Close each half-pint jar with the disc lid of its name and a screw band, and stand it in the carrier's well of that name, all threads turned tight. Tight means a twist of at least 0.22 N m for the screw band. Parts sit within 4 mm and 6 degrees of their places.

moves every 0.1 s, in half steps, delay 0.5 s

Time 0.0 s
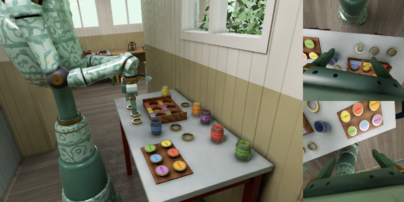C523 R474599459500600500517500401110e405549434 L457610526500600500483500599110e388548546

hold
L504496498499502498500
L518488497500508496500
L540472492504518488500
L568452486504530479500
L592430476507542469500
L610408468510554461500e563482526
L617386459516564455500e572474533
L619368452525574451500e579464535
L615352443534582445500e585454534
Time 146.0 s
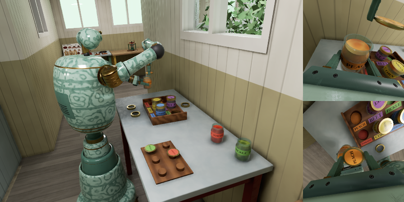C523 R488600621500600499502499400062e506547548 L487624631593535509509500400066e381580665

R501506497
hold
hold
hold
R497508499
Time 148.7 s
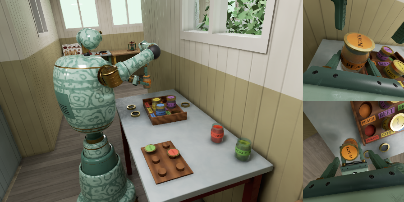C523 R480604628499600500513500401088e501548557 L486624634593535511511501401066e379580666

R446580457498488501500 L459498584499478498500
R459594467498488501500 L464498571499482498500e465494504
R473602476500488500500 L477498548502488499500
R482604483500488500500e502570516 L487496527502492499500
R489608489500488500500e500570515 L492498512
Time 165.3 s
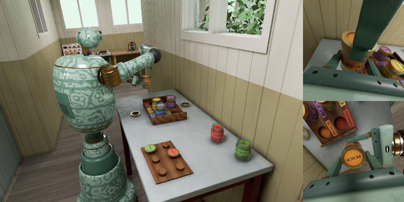C523 R482611629500600500400500505070e502556559 L486623631593534511511500401066e380581665

R501500497500518500500
R502500499500514500500
R500500500500510500500
R499498498499508498500
R499498498
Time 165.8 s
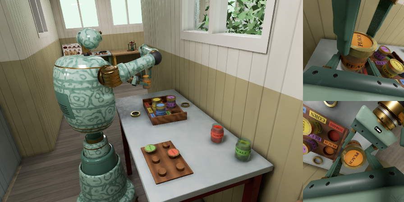C523 R481611629500600500419500559071e503559559 L486623631594534509509500400066e380580665

hold
R499500498500502500504
B500501499
B500508490
B501521474
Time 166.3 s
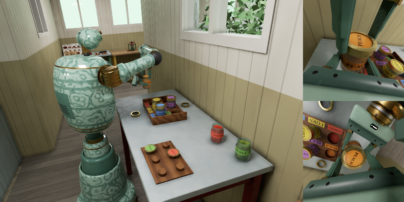C523 R482611629500600500425500567070e503559559 L486623630593534509510500401066e380580665

B502534458
B502541449
B502541449
B501535458
B500521474
hold
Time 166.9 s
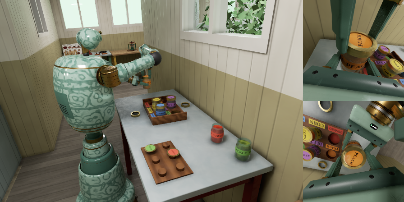C523 R482611628500600500428500569070e500559558 L486623629594535507507500400066e381580668

hold
hold
hold
hold
hold
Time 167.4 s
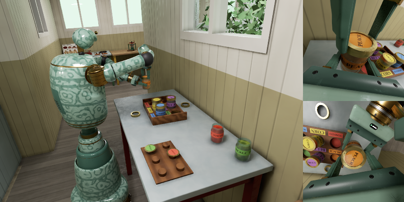C523 R481611626500600500440501580070e489559553 L485623627594534492492500400066e388580681

hold
R499498498500500500500 L499498498500500500500
B503508501
B507522502
B511536503
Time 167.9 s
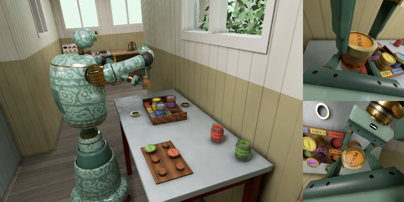C523 R481611626500600500440500580070e489559553 L486623626594534492492500400066e389580681

B513542504
B512538504
B508525503
hold
hold
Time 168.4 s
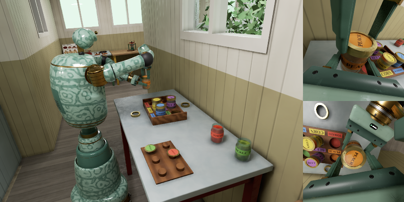C523 R481611628500600500440500580070e488559557 L485623629593535492492500400066e387580684

hold
hold
hold
hold
hold
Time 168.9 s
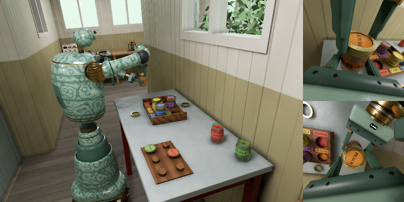C523 R473612647500600499439501579070e482559574 L478623648594534493493499400066e380581700

hold
B499497503
B497490509
B494481517
R500498494 L500498494 B491473524
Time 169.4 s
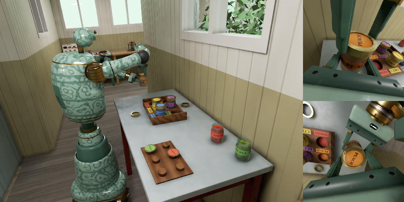C523 R474611646500600500439500579070e482559573 L478623647594534493493500400066e380580699

B488465530
B487460535
B486455539
B485452542
B485451543
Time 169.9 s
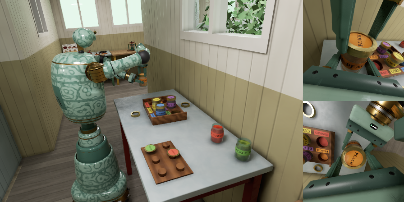C523 R473612645500600499437501578070e484559572 L478623646594534496495500400066e379580696

B485451543
B485452542
B486457538
B488462534
B490468529
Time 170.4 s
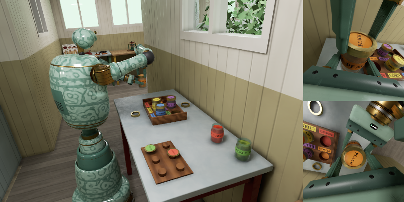C523 R472612637500600500427500569070e492559567 L476624639594534508509500400066e371581676

B492475522
B494483514
B497492507
hold
hold
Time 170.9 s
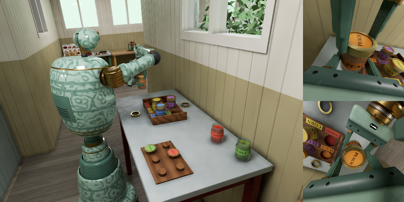C523 R472611629500600500418500557070e501559562 L476623631591534522523500403066e366581652

hold
hold
hold
B496496500
B489488500
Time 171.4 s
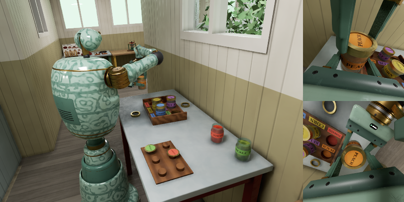C523 R472612626500600500415500553070e505559561 L476623629590535526528500404066e365581645

B481479499
B476472499
B474471499
B476474499
B482481499
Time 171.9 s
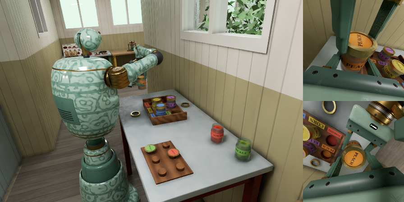C523 R472612626500600500415500553070e505559561 L476624629590534526528500404066e366581644

B491490499
hold
hold
hold
R498498496
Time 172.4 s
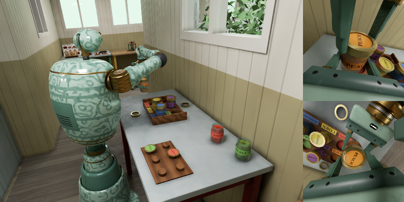C523 R477611608500600500415500553070e510559543 L481623610590535526527500404066e371581627

hold
hold
hold
R499498498500510500500
R499498498500520500500 L499498498
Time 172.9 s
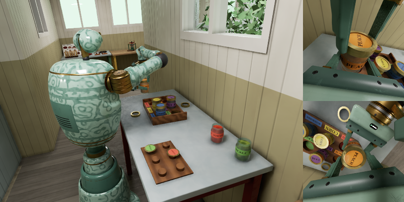C523 R478612606500600500416500554070e511559540 L482624608590535525527500404066e372581624

R499498498500522500500
R499498498500520500500
R499498498500518500500
R497498499500516500500
hold
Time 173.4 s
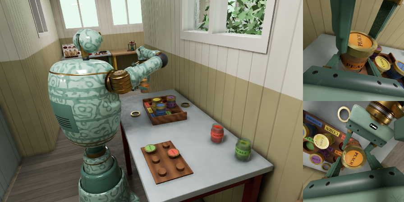C523 R478612605500600500417500555070e511559540 L482624608591535525527500404066e372581624

hold
R499498498500506500500
hold
R499498498500506500490 L500498500500494500533
hold
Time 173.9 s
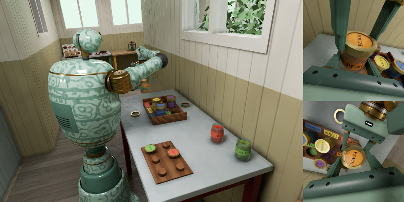C523 R478612605500600500425500566070e511560540 L482624607591534523525500403066e371580624

L498498501500496500500
hold
R502496499
R514496503
R530496505500498500500
R559496506500496500500
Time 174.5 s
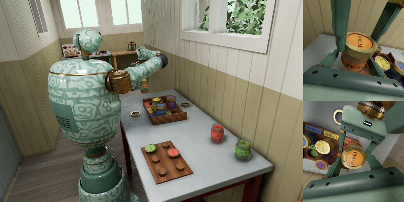C523 R478612605500600499428500569069e511560540 L482623608591534525526500404099e372581624

R584496505502492499500
R602498497502488499500
R609502492502486499500
R609506492502486499500
R605512492500484500500
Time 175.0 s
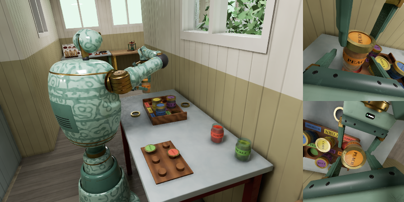C523 R483612606500600499427501568069e511560540 L482624608590534525527500404099e372581624

R584524494500484500500
R562532494502488499500
R533530495
R510520498499498498500
R497512499
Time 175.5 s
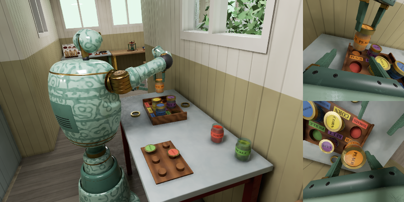C523 R510614606500600500420500559069e517560533 L482624608590534525527500404099e372581624

R496504500500498500500
hold
hold
hold
hold
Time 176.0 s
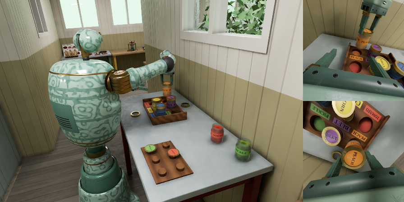C523 R522621605500600500415500553069e519564532 L482624608590534525527500404099e372581624

R499494498 L499500498
R499492498
hold
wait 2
R498512501
R497530503502500499500
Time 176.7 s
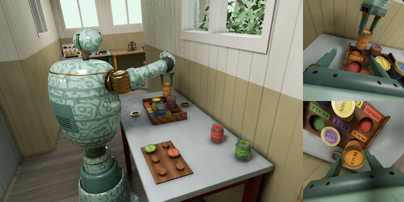C523 R521622605500600500415500553069e519565532 L482624608590534525527500404099e372581624

R498544505
R500550504501500497500
R500552500
R497550499
R499538498
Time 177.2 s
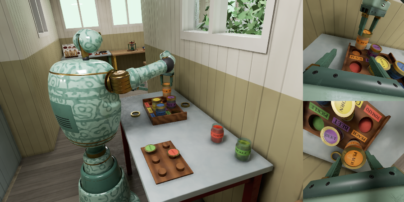C523 R521624606500600500415500553069e519565532 L482624608590534525527500404099e372581624

R499526498
R499512498
R497504499
hold
hold
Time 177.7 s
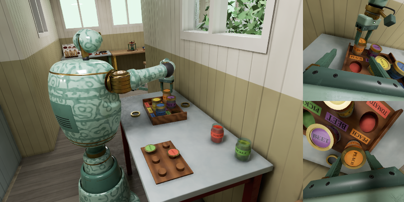C523 R521638607501600501415500553069e519573533 L482624608590534525527500404099e372581624

hold
R499496498500500500515
hold
hold
hold
R500492500
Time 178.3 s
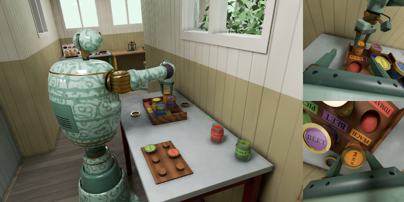C523 R521641606501600501415500553069e519575533 L482624608590534525527500404099e372581624

R500478500
R497460493500500500493
R495446483500496500500
R490438459498490501500
R484440429498486501500
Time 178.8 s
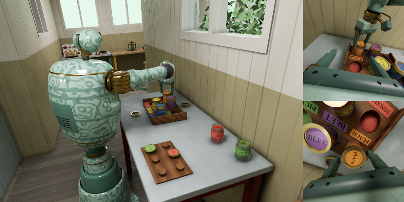C523 R521640606501600501415500553084e519575533 L482624608590534525527500404099e372581624

R479448407499486503500
R477456395499486503500
R476462399498486501500
R478468408498488501500
R482476425496490502500
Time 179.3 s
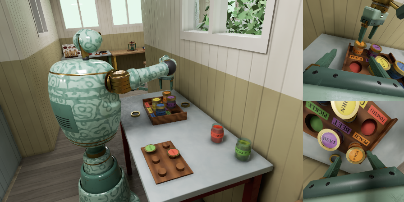C523 R520628601501600501413501549077e522569529 L482624608590534525527500404099e372581624

R489486451497494503500
R494494474499496503500
R497496488498498501500
R498498494
hold
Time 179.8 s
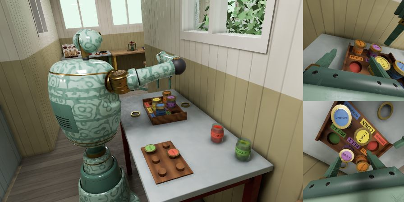C523 R515618576501600501407500538077e532562506 L482624608590534525527500404099e372581624

hold
hold
hold
hold
R500502500
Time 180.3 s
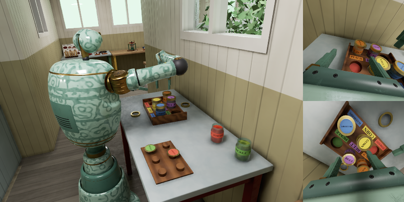C523 R514616571500600500406500535077e534561500 L482624608590534525527500404099e372581624

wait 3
B500499498
B500497492
B499495484
B499492475
B499488467
B498485459
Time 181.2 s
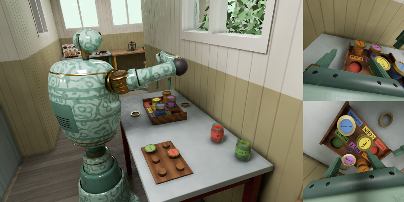C523 R514617571500600500406500535077e534561501 L482624608590534525527500404099e372581624

B498483452
B497481445
B497479438
B496476432
B496474427
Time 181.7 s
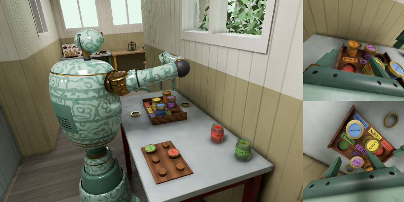C523 R520617561500600499409500542077e536561489 L492624600592534519520500402099e383581624

B496473423
B496472420
B495472418
B495471416
B495470414
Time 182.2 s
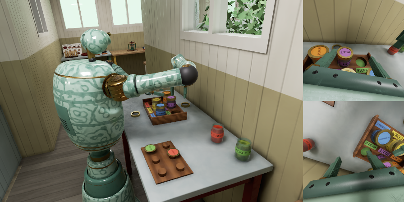C523 R538617527500600499420500560077e538561454 L518624571594534499499500400099e416581617

B495471416
B495471416
B495472420
B495472422
B496474425
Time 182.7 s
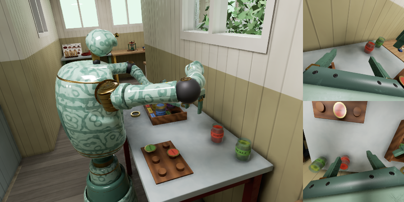C523 R549617474500600500441500581077e528561404 L543624522590534472470500405099e460581596

B497476429
B497478435
B497479442
B497481448
B498484455
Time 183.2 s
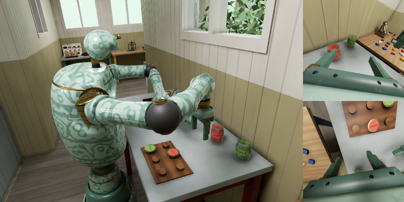C523 R544617420500600500468500595077e503561359 L552624467577534446443500418099e495581563

B498488463
B499490471
B499493480
B500496488
hold
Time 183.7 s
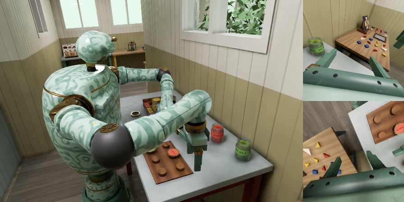C523 R529617380500600500491500600077e475561331 L548624425563534430426500433099e515581531

hold
hold
hold
hold
L511502506500496500500
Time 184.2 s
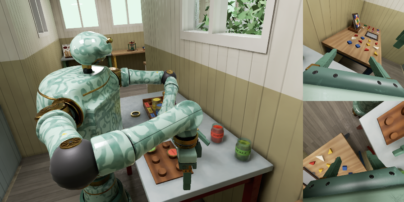C523 R521617365500600500500500600077e462561322 L544624407556534424419500441099e521581517

L526504515500492500500
L551508529500486500500
L572512538500480500500
L586514547500474500500
L592516551500472500500
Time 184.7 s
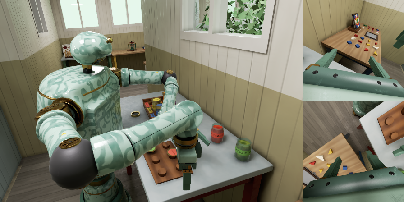C523 R521617365500600500500500600077e462561322 L544624408556534424419500441099e521581517

L595518554500472500500
L594516555499472498500
L594514555501472497500
L594516555502472499500
L593518553500472500500e503506481
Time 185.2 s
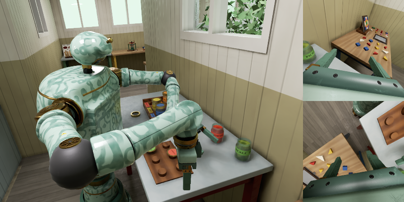C523 R521617365500600500500500600077e462561322 L559626416566534433429500430099e520582520

L590520552500472500500
L579522546500472500500
L563522539500476500500
L538520524502484499500
L518516512502490499500
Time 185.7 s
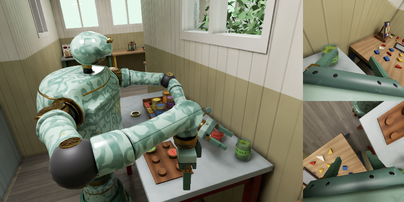C523 R521617365500600500500500600077e462561322 L584631430581534452449500414099e520586520

L506510504500494500500
hold
L500500500
hold
hold
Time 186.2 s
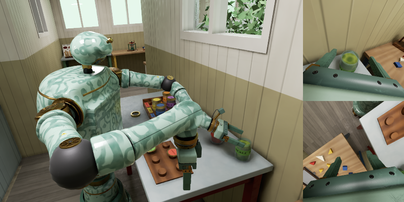C523 R521617365500600500500500600077e462561322 L603637441589534470468500405099e520589514

L502508499
L504520500
L508540499
L512556497
L510560498
L506554498
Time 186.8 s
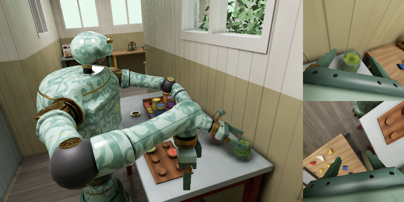C523 R521617365500600500500500600077e462561322 L604638442590534473471500404099e520590513

L502536499
L500522500
L498510501
hold
hold
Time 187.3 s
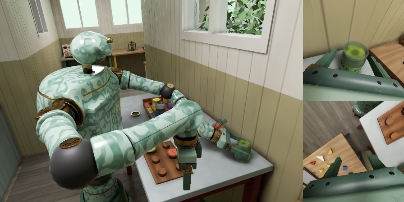C523 R521617365500600500500500600077e462561322 L607651441590534473471500404099e518597507

L500500500499500498460
L500500500499500498460
L498498501500500500470
hold
hold
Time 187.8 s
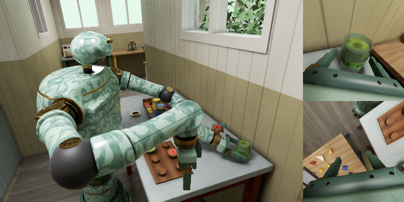C523 R521617365500600500500500600077e462561322 L607656441590534473471500404099e517601504

L500498500
hold
hold
L498486501
L496474500
L484466493500504500500
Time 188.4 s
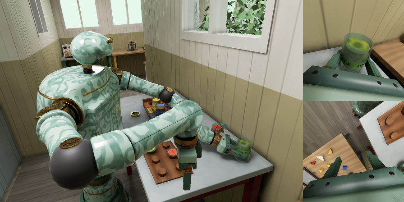C523 R521617365499600500500500600077e462561322 L607656441590534473471500404067e517602504

L466468481500510500500
L442464470499516498500e506474532
L422460456499522498500
L411454450499526498500
L405454448500528500500
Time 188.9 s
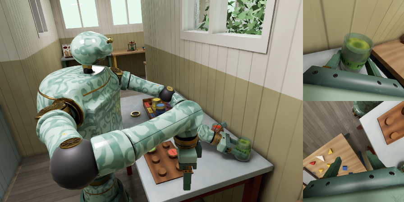C523 R521617365499600500500500600077e462561322 L607654441590534473471500404067e517600506

L405454448500530500500
L405454448500530500500
L404454449499528498500
L404452449497528499500e506470504
L404454449498528501500
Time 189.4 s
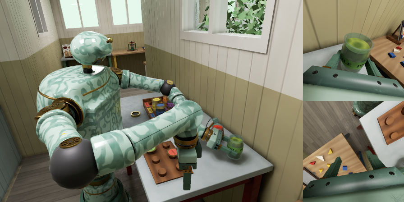C523 R521617365499600500500500600077e462561322 L591645432585534459456500410067e519594514

L404454449500528500500
L412458454500526500500
L423462460499522498500
L446474472499516498500
L467484483500510500500
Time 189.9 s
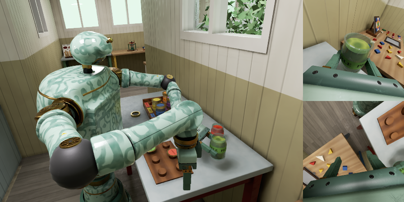C523 R521617365499600500500500600077e462561322 L566633419572534439435500424067e520587518

L486490493
L492494497498502501500
hold
hold
hold
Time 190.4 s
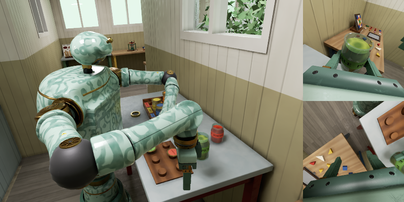C523 R521617365500600500500500600077e462561322 L546624408558534426421500439067e521581516

B500502502
B498506507
B496513515
B493521524
B491528533
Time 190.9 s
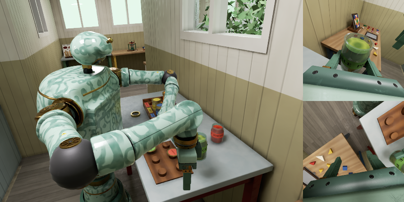C523 R521617365500600500500500600077e462561322 L544623407556534424419500441067e521580515

B488533540
B486538546
B485543551
L496496502499500498500 B484547556
B482550560
